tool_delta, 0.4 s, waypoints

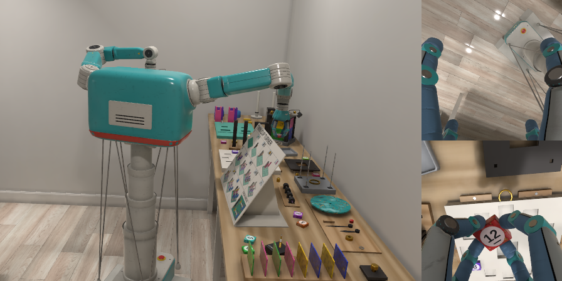R 373 514 1884, 0 100 1, -74 1 -67, 28, tips 0 -19 123, 20 0 123, 0 23 123, -21 0 123. L -303 387 2099, 0 100 1, 96 0 -28, 126, tips 0 73 123, 73 0 123, 0 -73 123, -73 0 123. Base. Camera 665, 2 29 96, 100 -6 0

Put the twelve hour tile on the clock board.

R476545574500500560485t500509496i489500495m497487495r515500493 B500500500
